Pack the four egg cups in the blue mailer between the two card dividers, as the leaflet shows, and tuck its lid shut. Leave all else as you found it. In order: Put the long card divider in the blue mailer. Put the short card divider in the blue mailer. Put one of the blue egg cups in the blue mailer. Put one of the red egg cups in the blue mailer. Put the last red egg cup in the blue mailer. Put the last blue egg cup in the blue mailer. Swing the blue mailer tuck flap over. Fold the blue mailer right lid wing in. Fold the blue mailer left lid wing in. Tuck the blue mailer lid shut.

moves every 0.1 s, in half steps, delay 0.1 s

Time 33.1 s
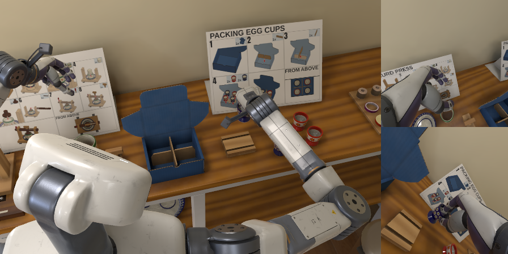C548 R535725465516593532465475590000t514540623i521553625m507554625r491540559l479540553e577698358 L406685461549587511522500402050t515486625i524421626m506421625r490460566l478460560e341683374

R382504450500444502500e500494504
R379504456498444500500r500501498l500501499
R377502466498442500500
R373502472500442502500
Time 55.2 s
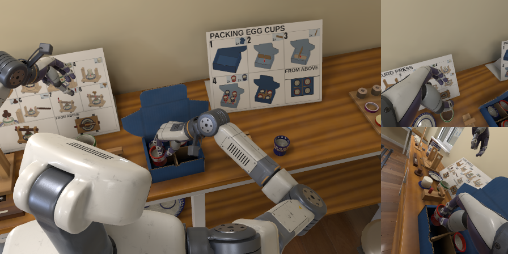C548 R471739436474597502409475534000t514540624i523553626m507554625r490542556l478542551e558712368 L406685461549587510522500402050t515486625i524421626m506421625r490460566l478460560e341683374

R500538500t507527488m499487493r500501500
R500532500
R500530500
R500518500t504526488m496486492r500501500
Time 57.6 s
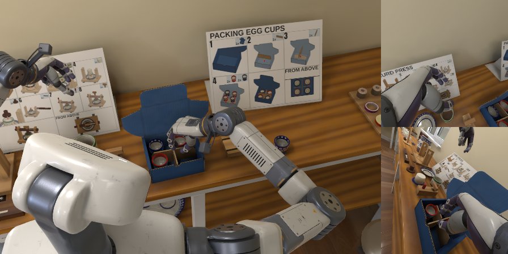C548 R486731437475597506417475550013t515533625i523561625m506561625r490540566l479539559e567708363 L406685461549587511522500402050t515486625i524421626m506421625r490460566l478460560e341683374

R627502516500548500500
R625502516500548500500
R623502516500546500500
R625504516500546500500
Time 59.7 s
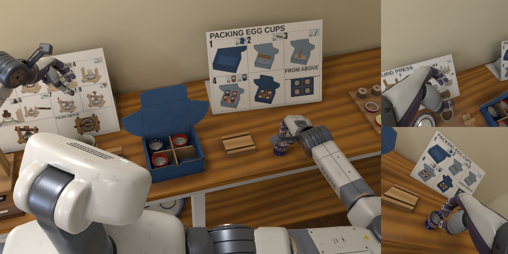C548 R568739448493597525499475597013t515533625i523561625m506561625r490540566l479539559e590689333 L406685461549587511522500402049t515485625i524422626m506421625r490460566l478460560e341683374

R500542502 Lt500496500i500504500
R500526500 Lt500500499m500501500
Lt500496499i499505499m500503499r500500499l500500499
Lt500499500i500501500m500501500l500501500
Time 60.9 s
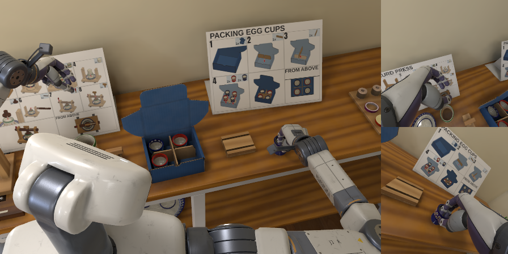C548 R567750448493597525499475597004t515538625i523557626m506557625r490540566l479539559e587695333 L406685461549587511522500402023t515472624i524435626m506435625r490460566l478461560e341683374

Ri500500499m500498500
Rt501512496i499494498m500496498r500500499l500500499
Rt503523490i498489496m500492495r500500497l500500497
R500496500t504530486i497485494m499488493
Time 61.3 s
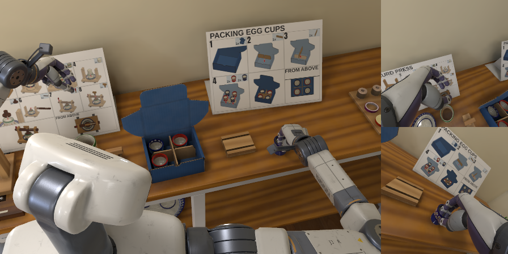C548 R567750448493597525499475597001t515540625i524556625m506555625r490540565l479539559e587695333 L406685461549587511522500402023t515472624i524435626m506435625r490460566l478461560e341683374

R500476500r500500497l501500497
R500452500500496500500r500500497
R500426500500482500500t504527487l501501498
R496410500500468500500r500500497l500500498
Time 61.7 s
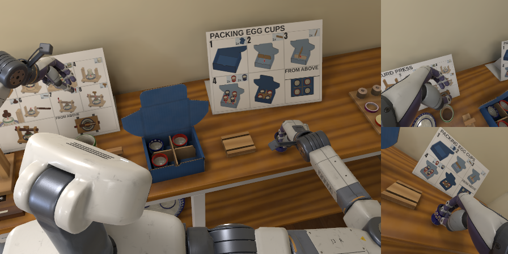C548 R567743448492597524496475597000t514541624i523556625m506555625r490540561l479539555e589692333 L406685461549587511522500402023t515472624i524435626m506435625r490460566l478461560e341683374

R472410497500456500500
R440424492500448502500r500501497l500500498
R408454489500446502500
R387486485500450500500
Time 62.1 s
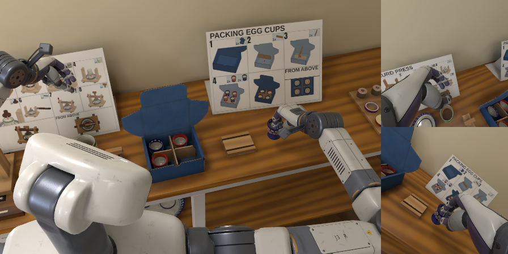C548 R558726447485597521466475591000t514541624i523556625m506555625r490541558l479540553e591684335 L406685461549587511522500402023t515472624i524435626m506435625r490460566l478461560e341683374

R377502484500452500500r500501499l500501499
R377502484500454502500
R377500484500452502500
R375500484500452500500r499501499l500501499e462538557
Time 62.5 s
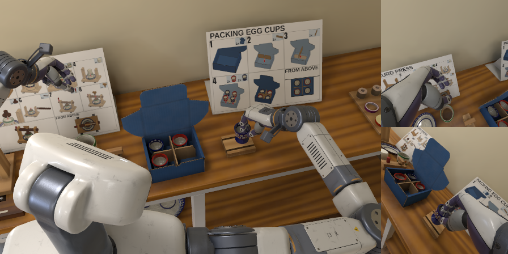C548 R533726444479597514437475573000t514541624i523556625m506555625r490542557l479541552e586692342 L406685461549587511522500402023t515472624i524435626m506435625r490460566l478461560e341683374

R376502486500454500500e458534561
R378502486498454500500
R388504487498460500500
R396506493500468502500
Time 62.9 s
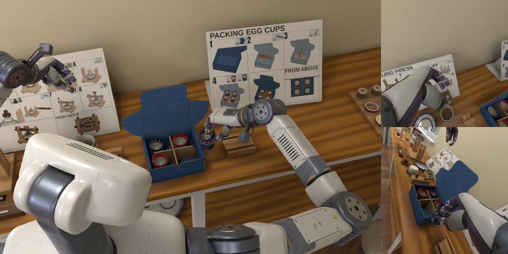C548 R507726440476597506416476548000t514541624i523556625m506555625r490542556l478542551e577700355 L406685461549587510522500402023t515472624i524435626m506435625r490460566l478461560e341683374

R416510499500482502500
R440510502500492500500
R468506503
hold
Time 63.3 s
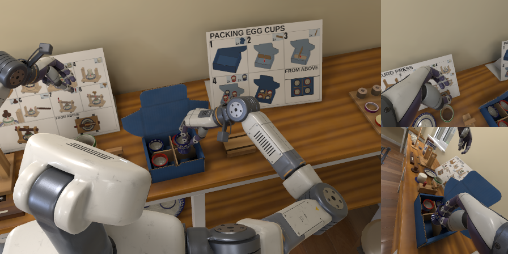C548 R491728440475597503410476537000t514541624i523556625m506555625r490542556l478542551e568705364 L406685461549587511522500402023t515472624i524435626m506435625r490460566l478461560e341683374

R500498500
hold
hold
hold
R500526500
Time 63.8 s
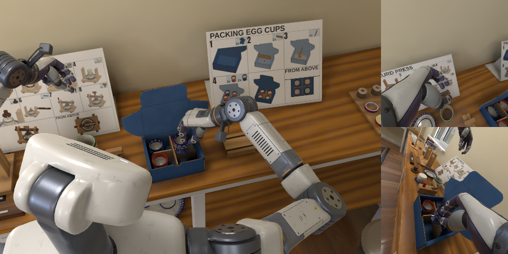C548 R490728440475597503411476538000t514541624i523556625m506555625r490542556l478542551e567705365 L406685461549587511522500402023t515472624i524435626m506435625r490460566l478461560e341683374

R500554500500500502500
R500568500
R502566500
R500554500
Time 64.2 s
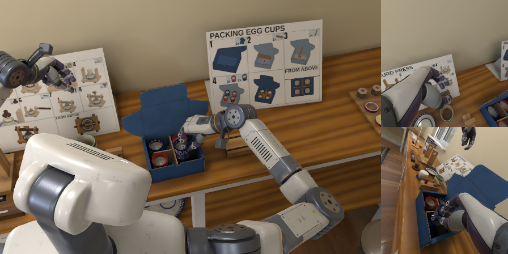C548 R490737440474597503411475538000t514541624i523556625m506555625r490542556l478542551e566709363 L406685461549587511522500402023t515472624i524435626m506435625r490460566l478461560e341683374

R500540498
R500532500
R500528500
R500518500
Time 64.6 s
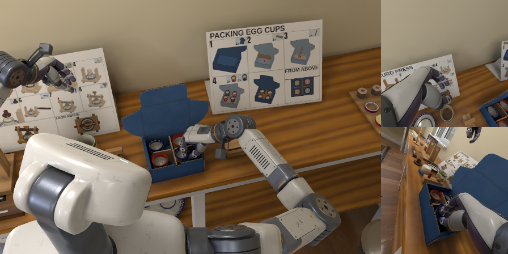C548 R490747440474597503411475538000t514541624i523556625m506555625r490542556l478542551e564712361 L406685461549587511522500402023t515472624i524435626m506435625r490460566l478461560e341683374

hold
hold
hold
Rt502514495i499492497m500494497
Rt501500500i500499500m500499500
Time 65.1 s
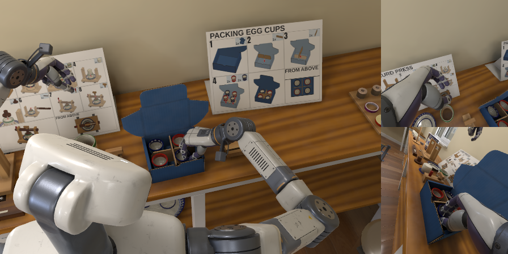C548 R490749440474597503411475538000t514541624i523556625m506555625r490542556l478542551e564713361 L406685461549587511522500402023t515472624i524435626m506435625r490460566l478461560e341683374

Rt500498500i500502500m500502500
Rt500497500i500504500m500504500
R500502500t500497500i500505500m500505500
Rt500497500
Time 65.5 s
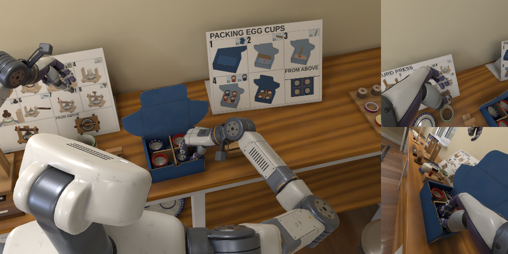C548 R490749440474597503411475538004t514538624i523558626m506557625r490542556l478542551e564713361 L406685461549587511522500402023t515472624i524435626m506435625r490460566l478461560e341683374

Rt500496500i500501500m500501500r500498502l500499501
Rr500498503
R502490500t500496500l500499501
R506472498l501500501
